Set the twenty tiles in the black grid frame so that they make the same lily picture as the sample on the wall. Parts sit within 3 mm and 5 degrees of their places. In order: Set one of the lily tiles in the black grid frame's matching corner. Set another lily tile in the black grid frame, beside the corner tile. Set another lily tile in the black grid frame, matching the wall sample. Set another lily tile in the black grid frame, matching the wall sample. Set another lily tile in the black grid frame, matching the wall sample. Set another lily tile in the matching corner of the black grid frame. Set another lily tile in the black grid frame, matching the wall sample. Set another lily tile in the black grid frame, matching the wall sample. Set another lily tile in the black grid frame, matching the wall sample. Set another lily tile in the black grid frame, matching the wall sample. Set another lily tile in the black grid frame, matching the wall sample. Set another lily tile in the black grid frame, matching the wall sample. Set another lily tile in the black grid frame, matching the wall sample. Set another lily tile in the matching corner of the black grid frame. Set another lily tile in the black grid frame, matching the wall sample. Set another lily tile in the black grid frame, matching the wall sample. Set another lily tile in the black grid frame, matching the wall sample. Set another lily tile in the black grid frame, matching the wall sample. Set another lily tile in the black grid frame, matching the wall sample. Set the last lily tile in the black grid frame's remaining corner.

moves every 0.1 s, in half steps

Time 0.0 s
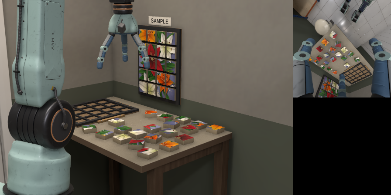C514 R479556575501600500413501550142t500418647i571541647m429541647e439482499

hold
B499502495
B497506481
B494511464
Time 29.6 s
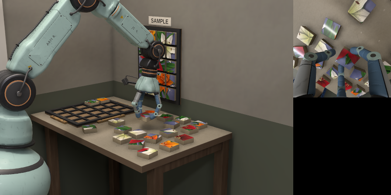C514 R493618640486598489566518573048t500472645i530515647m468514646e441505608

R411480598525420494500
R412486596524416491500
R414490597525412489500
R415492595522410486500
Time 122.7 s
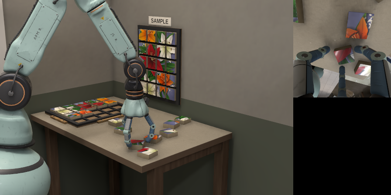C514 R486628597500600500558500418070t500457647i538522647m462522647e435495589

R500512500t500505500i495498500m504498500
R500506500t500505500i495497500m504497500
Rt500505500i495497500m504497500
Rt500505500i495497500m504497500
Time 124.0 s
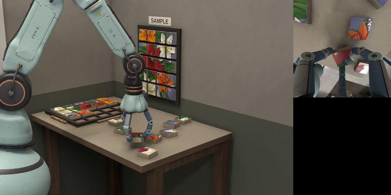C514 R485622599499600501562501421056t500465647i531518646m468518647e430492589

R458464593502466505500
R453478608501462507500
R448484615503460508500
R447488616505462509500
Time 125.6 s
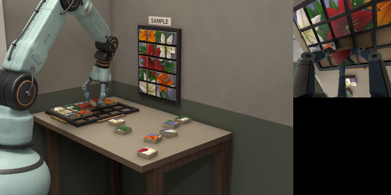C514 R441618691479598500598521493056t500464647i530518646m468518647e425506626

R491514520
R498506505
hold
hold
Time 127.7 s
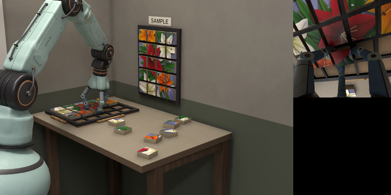C514 R440627694486599501599514492057t500461647i530517647m468517646e424510630

Rt500497500i506503500m495503500
Rt500497500i508505500m494504500
Rt500497500i505503500
Rt500499500m499502500
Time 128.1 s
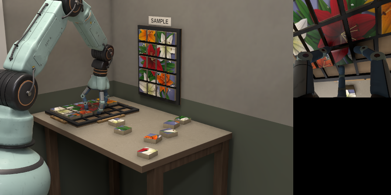C514 R441627694486599501599514492069t500457647i537521646m462521646e425510630

Ri500500501
Ri499500500
Ri499500500
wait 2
R500492500
R503482499500498500500t500499500i502501500m499500500
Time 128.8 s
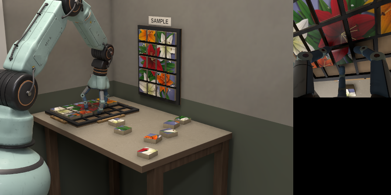C514 R441626694486599501599514492068t500458647i536521647m463521646e424510630

R516462490500492500500
R537446477500484500500
R571452455498472499500
R602468436498462499500
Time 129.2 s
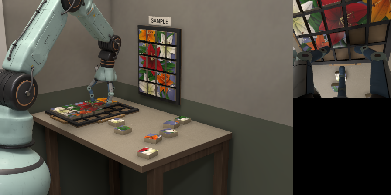C514 R452616686486599498599514508070t500457647i538522647m462521646e426506624

R616482428497456501500
R617490426497454501500
R617494426497454501500
R617496426497454501500
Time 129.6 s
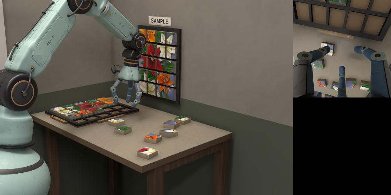C514 R478614670486599492590516541071t500457647i538522647m462521646e435508619

R619502427497452503500
R617506426497452503500
R617510426497452503500
R614514429496452505500
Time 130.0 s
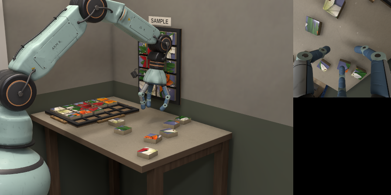C514 R501615656487598486572519567071t500457647i538522647m462521646e447515616

R598522439496460505500
R576526453497468503500
R546522472499480502500
R518516489500492500500
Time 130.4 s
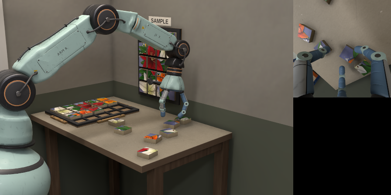C514 R518619645487597481553523582071t500457647i538522647m462521646e457525614

hold
hold
R500500500
hold
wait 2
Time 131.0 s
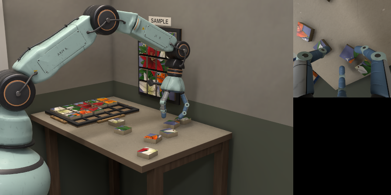C514 R518620645488597481552523582071t500457647i538522647m462521646e458525614

R500518500
R502534501
R502536501
R502530501t500506500i495497500m505498500
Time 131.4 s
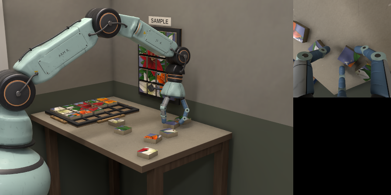C514 R519626645488597481552523582071t500457647i538522647m462521646e459528615

R500520500t500512500i490494500m510494500
R500512500t500512500i490494500m510494500
Rt500503499i496498499m503498499
Rt500503498i493497498m506497498
Ri493497498m507498498
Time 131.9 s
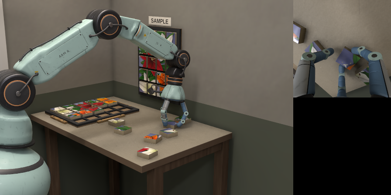C514 R519629645488597481552522582054t500467646i531517646m468517646e460529616

Rt500505499i492496498m509496498
R500500500
hold
hold
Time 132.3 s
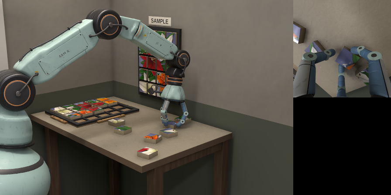C514 R519629645488597481552523582048t500472645i531515646m469514646e460529616

R500492500
R497482501
R486460502500496500500
R467442505502488501500
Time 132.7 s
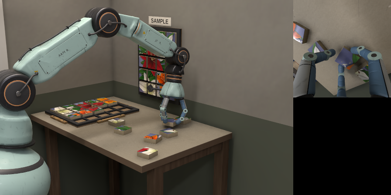C514 R517624645488597481552523583048t500472645i531515646m470514646e458526615

R426446513503474503500
R390464520505462504500
R373478523506454507500
R367484523507448510500
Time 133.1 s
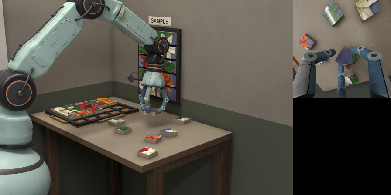C514 R496615649490598482527520594048t500472645i531515646m470514646e444510614

R365490522507446510500
R365494522507444510500
R362498523507442510500
R362500523508440510500
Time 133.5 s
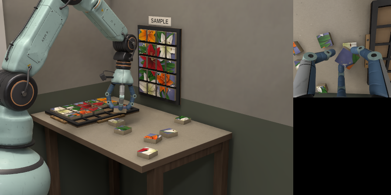C514 R466614654492598483484516597048t500472645i531515646m470514646e428499611

R367506523508438510500
R368512524507438510500
R390518520505446509500
R412522515503456508500
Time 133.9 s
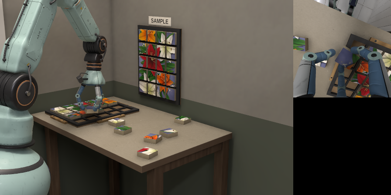C514 R439616658494599484443510581048t500472645i531515646m470514646e417494610

R448520509502472505500
R478514505503488503500
R495508502501496503500
hold
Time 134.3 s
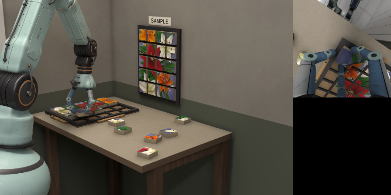C514 R431619659494599484432507573048t500472645i531515646m470514646e416495612

hold
hold
hold
R498510504501502503500
R497522507
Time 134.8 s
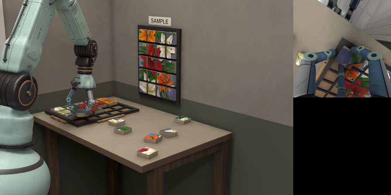C514 R431620659493599484432507573048t500472645i531515646m470514646e416495613

R498524505499502502500
R498520504
R500514500
R503508499
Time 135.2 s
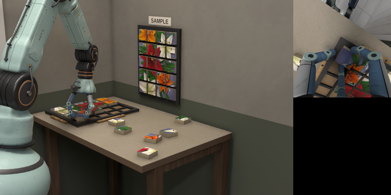C514 R431625660492598484433506574048t500472645i531515646m470514646e418497616

R505506498
R507506499501500498500
R503506499500500487500
R497506501499500478500m507499499
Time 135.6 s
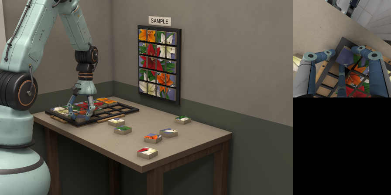C514 R432626660495599484433509574049t500472645i533516646m471515646e417498617

R497504501499500484500t500496501i493499499m503500500
R500502500t500491502i499502500m497504501
Rt500487502i503505500m493506501
Ri503505500m492506501
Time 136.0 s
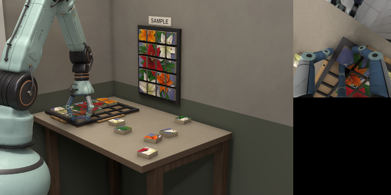C514 R431627660502599484434514574056t500464647i534518647m471516646e416497617

Rt500494500i503504500m491507501
Rm491507501
Ri501500500m491507501
Rm491506502
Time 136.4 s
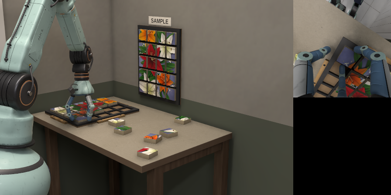C514 R431626660502599484434514574066t500458647i537521647m466520645e416497617

Rm491506502
R499502502500500500500i499500500m491506502
Rm490506502
Rm496502501
Rm503498499
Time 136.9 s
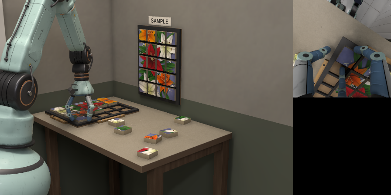C514 R431627660503599484434514574073t500458647i536521647m458525648e416497617

R500494500m506496499
R501484498500502500500t500498500i502501500m503498499
R510464487501510498500
R522450471502520496500t500498500
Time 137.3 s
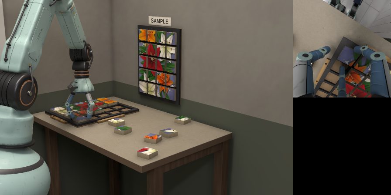C514 R432623659503599484436514576071t500457647i537522647m462522647e415495614

R543454440504534495500
R561470414505550494500
R569482402505560494500
R573488397506566492500
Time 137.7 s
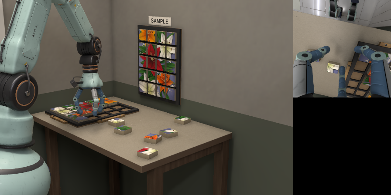C514 R444615643502599488467512594072t500456647i538522647m462522647e414489599

R572492399504568491500
R571496403503572493500
R570498404503574493500
R570500404503576493500
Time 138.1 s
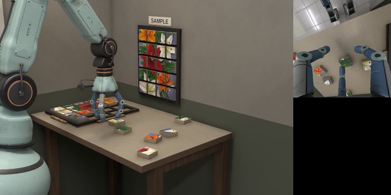C514 R460614621501600492520508598072t500456647i538522647m462522647e414487591

R567502405505576494500
R571504403504578495500
R570506404504578495500
R573508402504580495500
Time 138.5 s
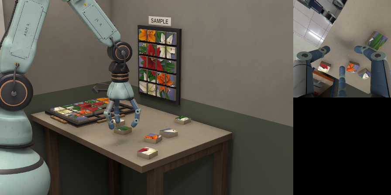C514 R475615601500600496572502570072t500456647i538522647m462522647e419487588

R573512402503574497500
R570516404503570499500
R560520417501558498500
R548522434501546498500
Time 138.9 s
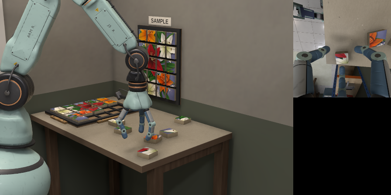C514 R490618581500600500597500526072t500456647i538522647m462522647e431491583

R530520459501528498500
R514514484500510500500
R503508497498504499500
hold
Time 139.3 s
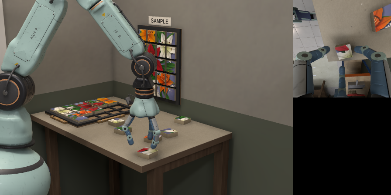C514 R494621575500600500599500512072t500456647i538522647m462522647e436494582

R500500500
hold
hold
hold
R500516500
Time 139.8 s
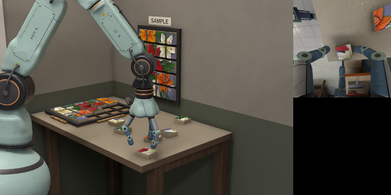C514 R494621575500600500599500512072t500456647i538522647m462522647e436494582

R501532498
R501536498
R501530498t500505500i496497500m504497500
R500520500
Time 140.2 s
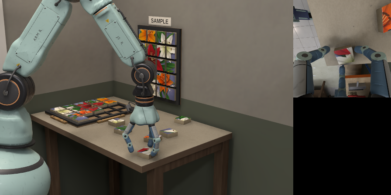C514 R494628575500600500599500512071t500457647i538522647m462522647e441497582

R500512500t500505500i496497500m504498500
R500506500t500505500i495498500m504498500
Rt500505500i495498500m504498500
Rt500505500i495498500m504498500
